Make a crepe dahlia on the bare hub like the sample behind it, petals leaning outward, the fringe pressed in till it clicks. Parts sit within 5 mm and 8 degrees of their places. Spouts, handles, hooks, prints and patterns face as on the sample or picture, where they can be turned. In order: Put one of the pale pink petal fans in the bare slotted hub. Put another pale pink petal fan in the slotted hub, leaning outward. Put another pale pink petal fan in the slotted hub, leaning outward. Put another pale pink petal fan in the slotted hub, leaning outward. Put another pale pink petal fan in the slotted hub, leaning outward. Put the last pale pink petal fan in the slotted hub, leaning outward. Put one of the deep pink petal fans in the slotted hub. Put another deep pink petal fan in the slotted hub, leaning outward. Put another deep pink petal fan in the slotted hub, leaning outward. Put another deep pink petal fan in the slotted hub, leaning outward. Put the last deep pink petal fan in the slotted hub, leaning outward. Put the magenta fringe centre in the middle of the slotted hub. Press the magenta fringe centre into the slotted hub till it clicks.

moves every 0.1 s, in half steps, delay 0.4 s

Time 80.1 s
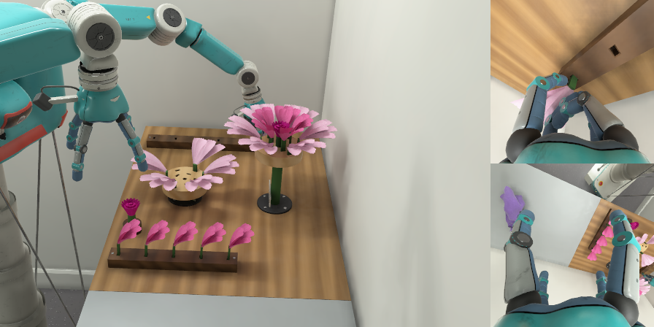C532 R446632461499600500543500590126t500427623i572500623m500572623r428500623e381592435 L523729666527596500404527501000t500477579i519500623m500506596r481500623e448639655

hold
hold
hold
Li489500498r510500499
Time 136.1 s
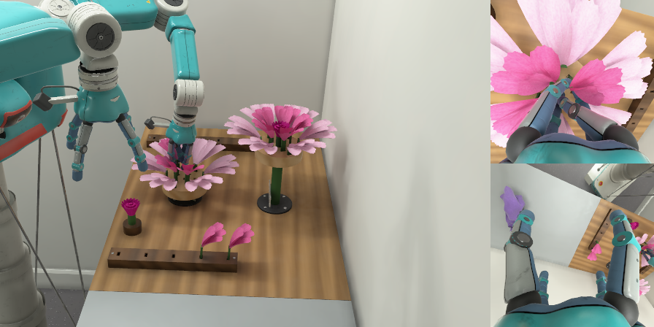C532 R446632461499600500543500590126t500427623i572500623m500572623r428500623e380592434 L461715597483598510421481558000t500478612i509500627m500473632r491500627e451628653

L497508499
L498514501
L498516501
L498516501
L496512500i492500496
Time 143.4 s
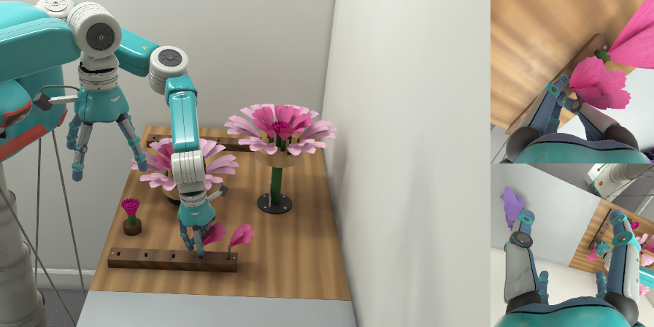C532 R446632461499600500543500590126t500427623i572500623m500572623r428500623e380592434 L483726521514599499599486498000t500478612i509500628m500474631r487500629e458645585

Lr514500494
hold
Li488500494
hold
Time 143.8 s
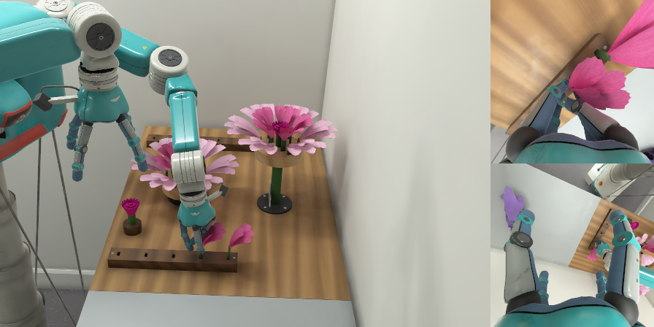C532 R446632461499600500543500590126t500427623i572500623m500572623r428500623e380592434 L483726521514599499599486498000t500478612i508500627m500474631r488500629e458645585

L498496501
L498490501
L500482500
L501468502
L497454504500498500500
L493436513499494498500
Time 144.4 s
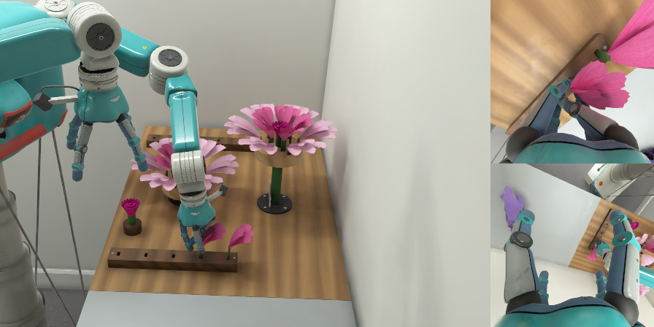C532 R446632461499600500543500590126t500427623i572500623m500572623r428500623e380592434 L483726521514599499599486498000t500478612i508500627m500474631r488500629e458644586

L486422525501490497500e521446532
L479408538501484497500
L472402550502476495500
L471410567502468495500
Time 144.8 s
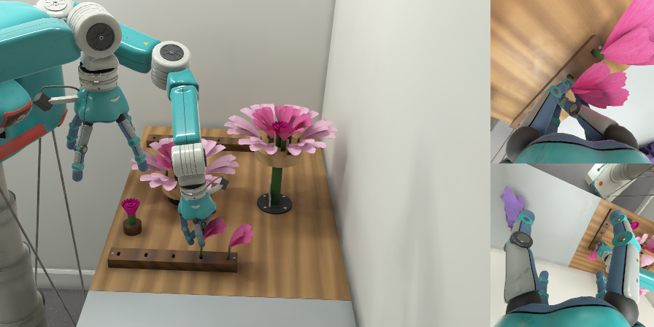C532 R446632461499600500543500590126t500427623i572500623m500572623r428500623e380592434 L483717522514599500599486500000t500478612i507500627m500474631r489500629e460639589

L472424582503462496500
L477446600502454499500
L482464613502446499500
L482478622502442499500e490472598
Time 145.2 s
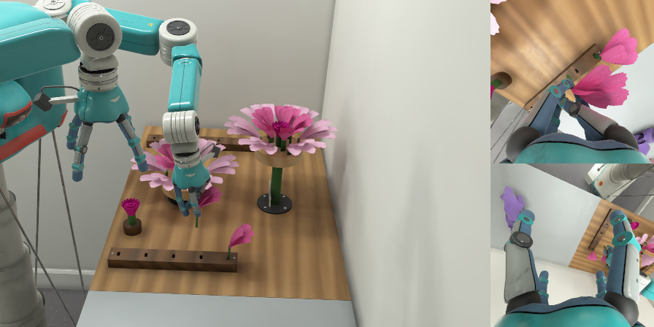C532 R446632461499600500543500590126t500427623i572500623m500572623r428500623e381592434 L478698533518598503597482517000t500478612i507500627m500474631r489500628e464625601

L484484625500440500500
L484486625500440500500
L486486625503440501500
L485490620503442501500
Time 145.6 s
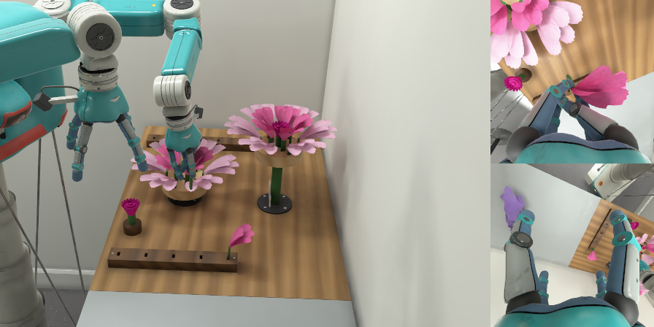C532 R446632461499600500543500590126t500427623i572500623m500572623r428500623e381592434 L473689557517598510583481552000t500478612i507500626m500474631r489500628e464618621

L487498610500446500500
L490516589500458500500
L492534563501470502500
L495556534501484502500
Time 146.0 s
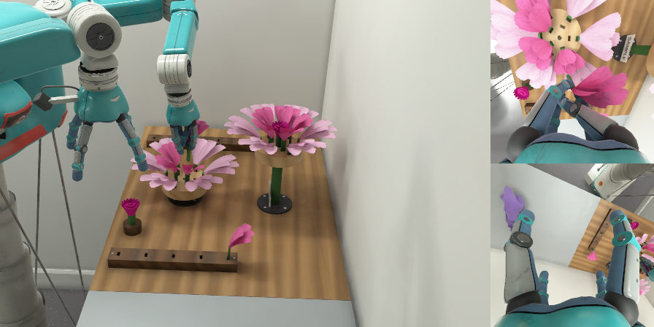C532 R446632461499600500543500590126t500427623i572500623m500572623r428500623e381592434 L470687583510598516553481583000t500478612i507500626m500474631r489500628e456614643

L498570514500494500500e506530495
L499570503e511532487
L498560501e512528485
L496542502e508524489
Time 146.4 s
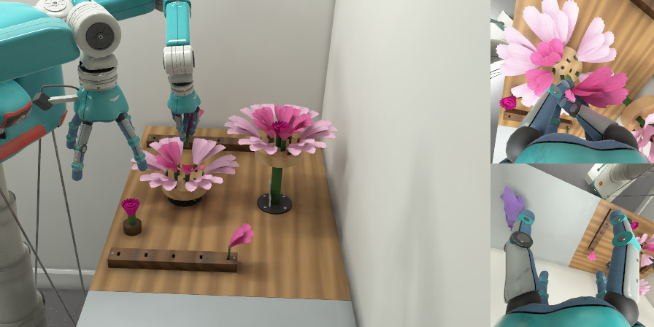C532 R446632461499600500543500590126t500427623i572500623m500572623r428500623e381592434 L468693597506598518532481593000t500478612i507500626m500474631r489500628e450615654

L498524501
L498512501
hold
hold
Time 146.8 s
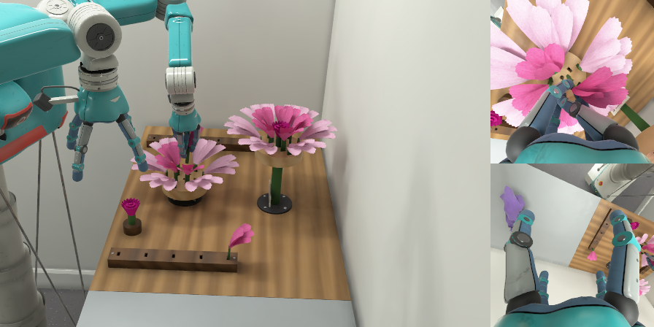C532 R446632461499600500543500590126t500427623i572500623m500572623r428500623e381592434 L469708598506598518531481593000t500478612i507500626m500474631r489500628e452621651

hold
L500496500500508500500
L502494499500520500500
L503494496500538500500
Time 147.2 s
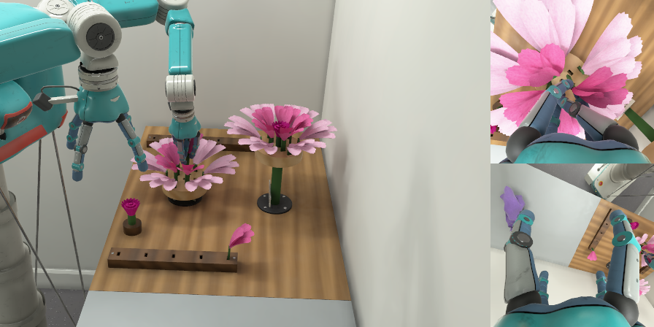C532 R446632461499600500543500590126t500427623i572500623m500572623r428500623e381593435 L468710598506598518531481593000t500478612i507500626m500474631r489500628e452622651

L506494495500556500500
L507494492499570498500
L507494492499580498500
L507496492497584499500
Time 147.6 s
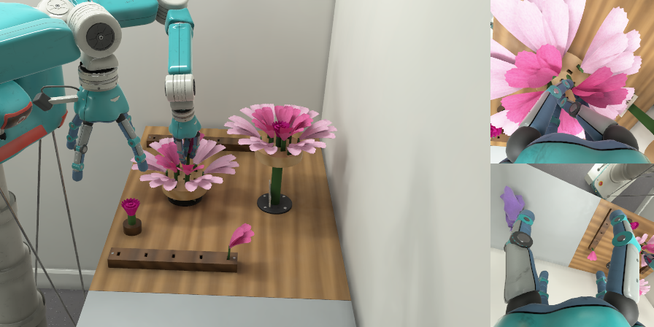C532 R446632461499600500543500590126t500427623i572500623m500572623r428500623e381593435 L469709598508598517545481587000t500478612i507500626m500474631r489500628e452622651

L506498490497582499500e494484510
L504502491496574500500
L503502492496564500500
L501502497497546499500
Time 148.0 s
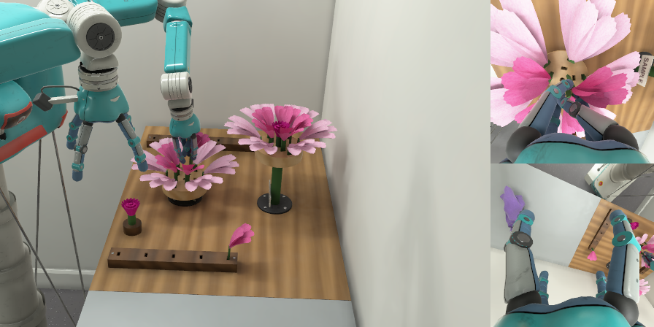C532 R446632461499600500543500590126t500427623i572500623m500572623r428500623e381593435 L471709596517598508588481543000t500478612i507500626m500474631r489500628e451620653

L501498497497530499500
hold
L500498500500504500500
hold
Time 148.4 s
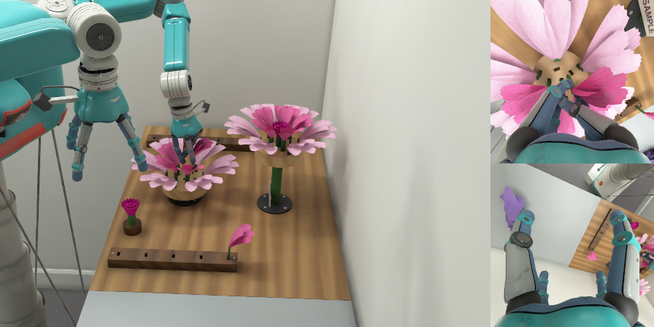C532 R446632461499600500543500590126t500427623i572500623m500572623r428500623e380592434 L472710594519598498598481506000t500478612i507500626m500474631r489500628e450618655

hold
hold
L501500502
L504502503497500499500
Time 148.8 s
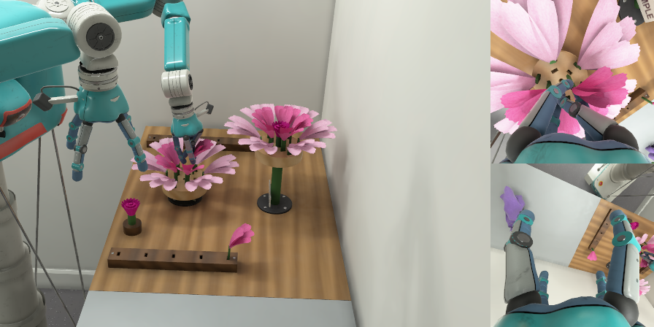C532 R446632461499600500543500590126t500427623i572500623m500572623r428500623e380592434 L473710594519598497598481500000t500478612i507500626m500474631r489500628e449618655

L506504503496500500500
L507504505
L504506503
L498508501
L496508497
L496508497
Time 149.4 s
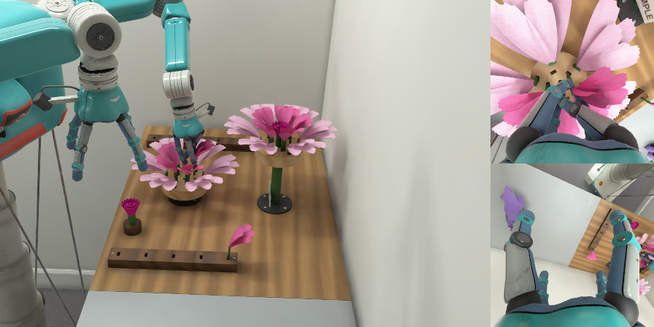C532 R446632461499600500543500590126t500427623i572500623m500572623r428500623e380592434 L474711594519598495598481500000t500478612i507500626m500474631r489500628e449619656

L497508499
L498508501
L499506503
hold
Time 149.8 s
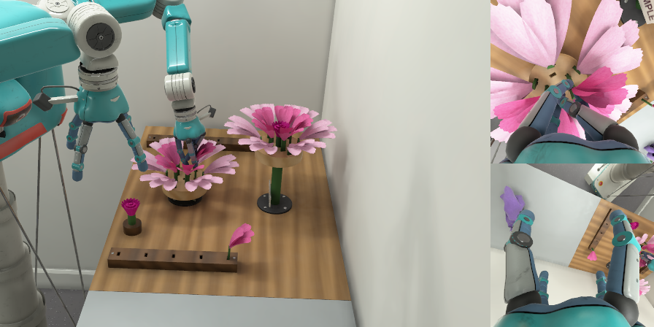C532 R446632461499600500543500590126t500427623i572500623m500572623r428500623e380592434 L474713594519598495598481500000t500478612i507500626m500474631r489500628e450620655

L498500501
hold
hold
L498502501
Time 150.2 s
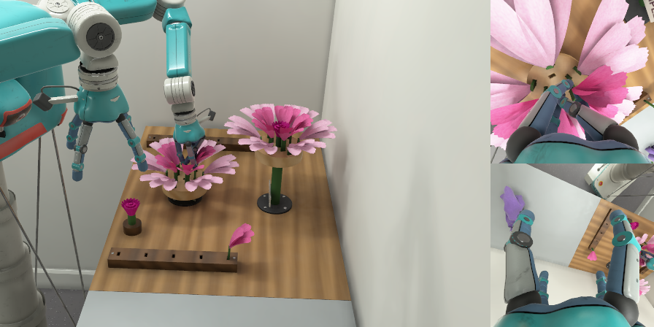C532 R446632461499600500543500590126t500427623i572500623m500572623r428500623e380592434 L474715594519598495598481500000t500478612i507500626m500474631r489500628e450621654

L498508501
L498514501
L498516501
L498516501
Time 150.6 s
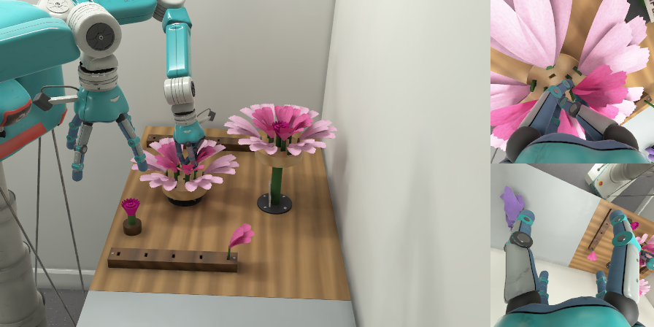C532 R446632461499600500543500590126t500427623i572500623m500572623r428500623e380592434 L474715594519598495598481500000t500478612i507500626m500474631r489500628e450621654

L499512503
hold
L498502501
hold
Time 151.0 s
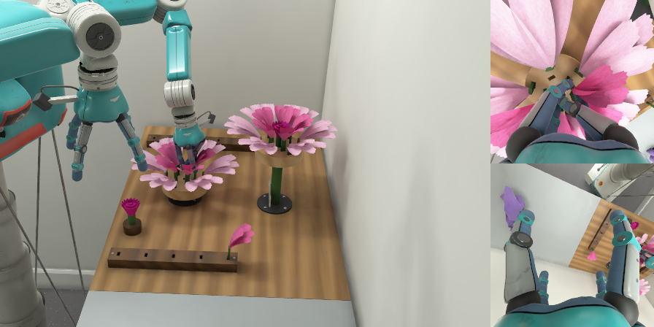C532 R446632461499600500543500590126t500427623i572500623m500572623r428500623e380592434 L474718594519598495598481500000t500478612i507500626m500474631r489500628e451623654

hold
Li509500504r492500502
Li510500504r491500503
Li511500504m500505499r490500503
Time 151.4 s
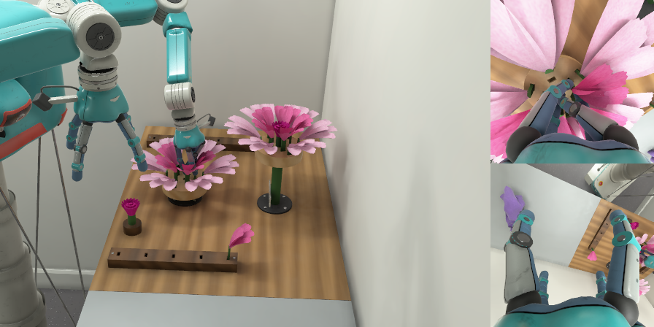C532 R446632461499600500543500590126t500427623i572500623m500572623r428500623e380592434 L474719594519598495598481500000t500478612i507500626m500474631r490500628e451624653

Li508500502r491500502
L495494498t500498498i503500501r494500501
L490486498
L487466497t500499498
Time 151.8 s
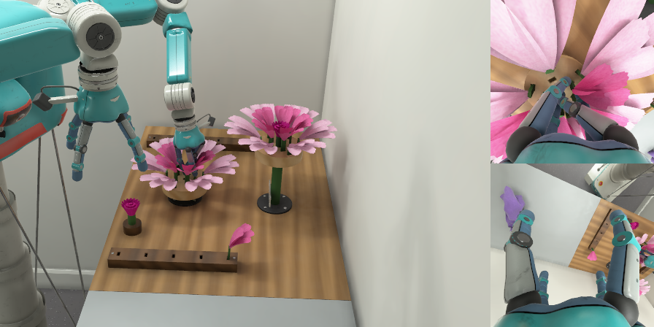C532 R446632461499600500543500590126t500427623i572500623m500572623r428500623e380592434 L474719594519598495598481500000t500478612i516500630m500474631r483500631e451624654

L484446495502500499500t500500499m500504499r495500501
L484426490504500500500t500498498m500505499
L488414481507498501500t500498498m500504499r501500500
L494424458507498501500r504500499
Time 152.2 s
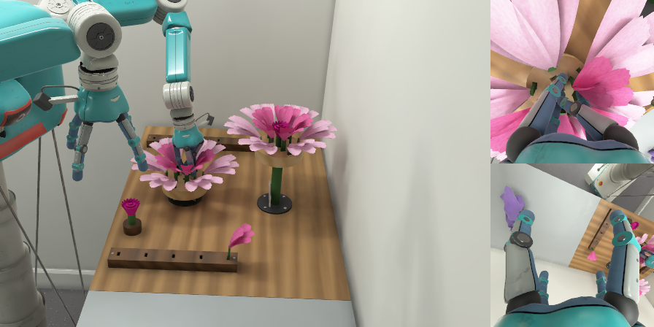C532 R446632461499600500543500590126t500427623i572500623m500572623r428500623e380592434 L472716594519598495598481500000t500478612i518500631m500474631r481500631e450622655

L500444430505500502500
L506470402504500503500e548502419
L509490383502500504500e553514394
L510500376500500504500e547522386
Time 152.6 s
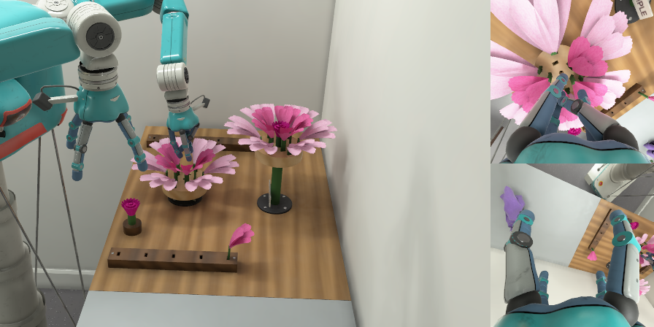C532 R446632461499600500543500590126t500427623i572500623m500572623r428500623e380592434 L470699587519598499598481500000t500478611i518500631m500474631r480500631e450615653

L511504373500500504500e537524384
L514512378t500499498
L521524383498500501500
L534540395498502501500m500503499
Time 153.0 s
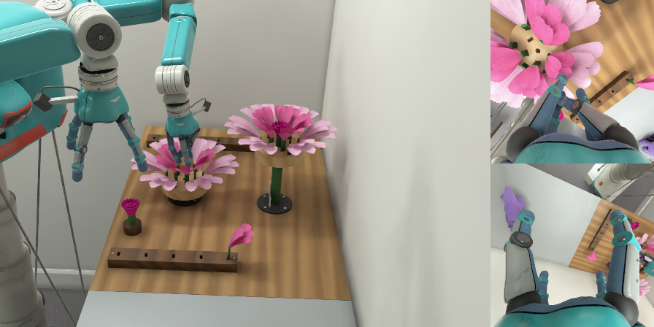C532 R446632461499600500543500590126t500427623i572500623m500572623r428500623e381592434 L473697562515599500599485500000t500478611i518500631m500474631r482500630e461618632

L543554404t500498498
L549564416t500499499
L548570428t500498499
L539568444499502498500t500499499m500503500
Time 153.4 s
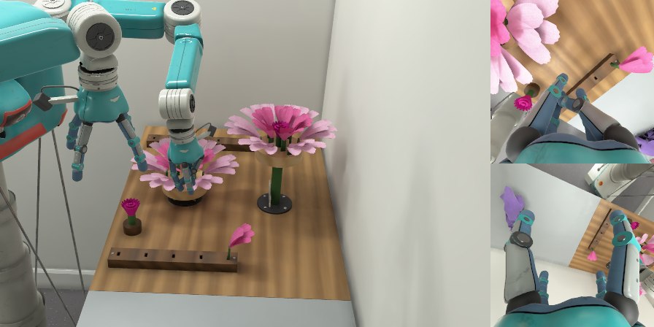C532 R446632461499600500543500590126t500427623i572500623m500572623r428500623e380592434 L479704537514599500599486499000t500479611i518500631m500475631r482500630e465625608

L529560460
L520540478
L511524490t500498498
L504510498t500499499
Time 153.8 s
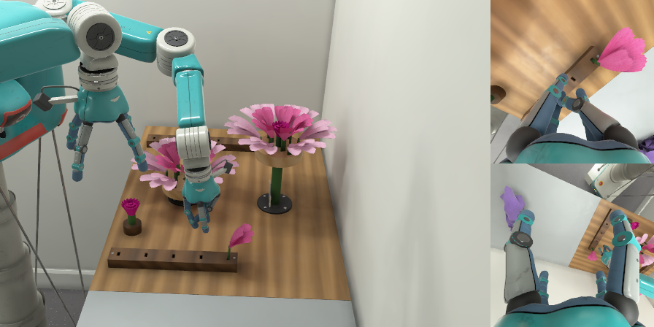C532 R446632461499600500543500590126t500427623i572500623m500572623r428500623e380592434 L487718524513599500599487498000t500478611i518500631m500475630r482500630e460638588

L500502500500500500500t500498498
Lt500499499m500503499
Lt500498498
L499496503t500499499
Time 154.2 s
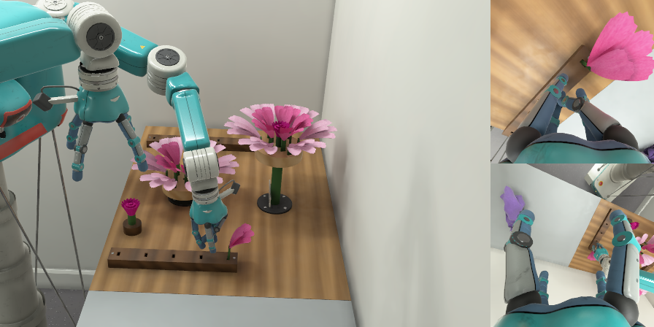C532 R446632461499600500543500590126t500427623i572500623m500572623r428500623e380592434 L490724520514599500599486498000t500479611i518500631m500475631r482500630e457644582

L508498503t500498498
L517500502t500499499
L529502503t500498498
L538502503t500499499
L533502503t500498499
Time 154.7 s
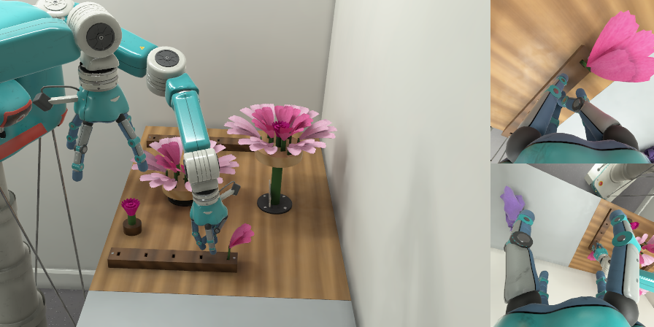C532 R446632461499600500543500590126t500427623i572500623m500572623r428500623e380592434 L491724520514599500599486498000t500479611i518500631m500475630r482500630e457644582

L521500502499500498500t500499499
L512498501
hold
Lt500498498
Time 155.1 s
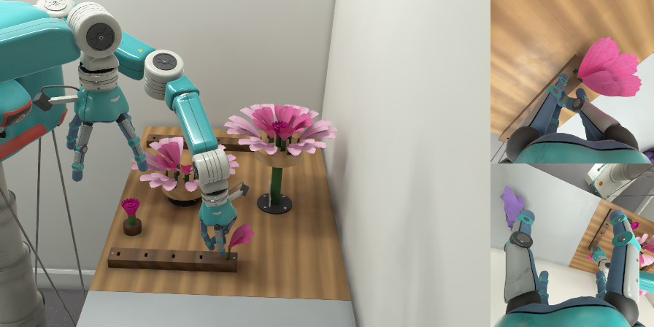C532 R446632461499600500543500590126t500427623i572500623m500572623r428500623e380592434 L498725521514599500599486498000t500479611i518500631m500475630r482500630e454646577

Lt500499499m500503500
Li505500501m500505500r495500500
Li502500500m500506500r503500499
Lt500498499i495500499r511500496
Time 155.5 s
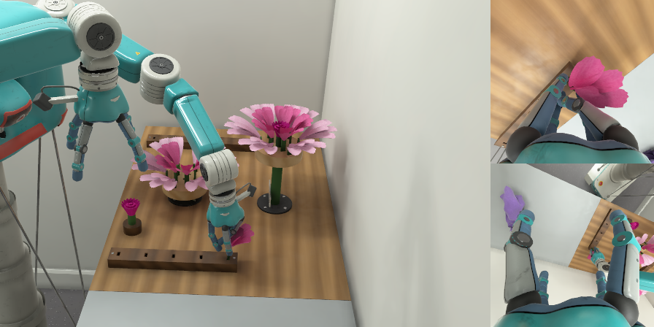C532 R446632461499600500543500590126t500427623i572500623m500572623r428500623e380592434 L500726521514599500599486498000t500478611i518500631m500475630r482500630e453646576

Li488500497r513500496
Li487500496r513500495
Lt500497498i491500497m500507499r512500495
Li493500497r512500495
Li489500495
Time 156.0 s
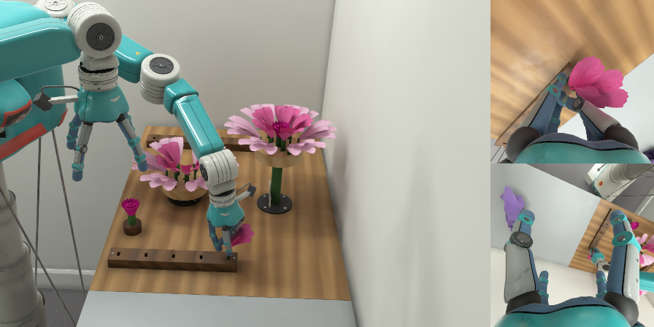C532 R446632461499600500543500590126t500427623i572500623m500572623r428500623e380592434 L500726521514599500599486498000t500479612i518500631m500475631r486500629e454646576

Li487500495m500508499
hold
Lr511500495
Lt500497497i489500496
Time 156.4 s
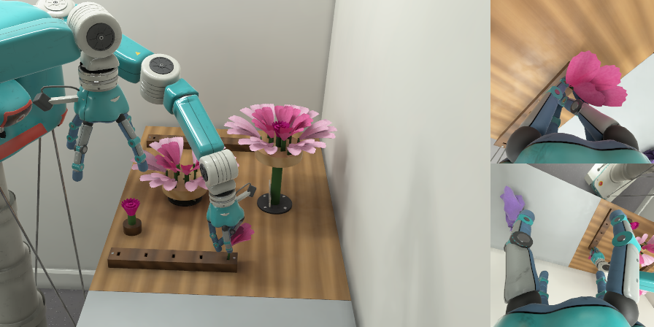C532 R446632461499600500543500590126t500427623i572500623m500572623r428500623e380592434 L500726521514599500599486498000t500479612i512500629m500474632r490500627e453646576

hold
Lt500499499i508500502m500505499r494500502
Li509500502m500504499r493500503
Li509500502r492500503
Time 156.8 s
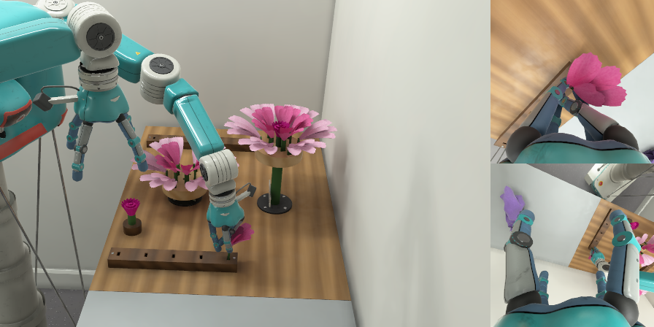C532 R446632461499600500543500590126t500427623i572500623m500572623r428500623e380592434 L500726521514599500599486498000t500479612i511500629m500473632r490500628e454646576

Li505500501r494500502
Lt500499499i501500500r498500501
Li499500500m500504499
Lr501500500
